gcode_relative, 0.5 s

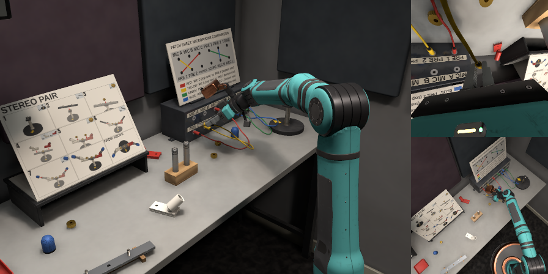R 325 -717 133, 73 -26 -63, 35 94 1, 13. Base. Camera 497 719 790, -10 -89 -45, -99 11 0

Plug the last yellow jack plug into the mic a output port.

G91 G1 X1.6 Y-45.3 Z-4.5 A0.0 B0.4 C-20.0 S0.3
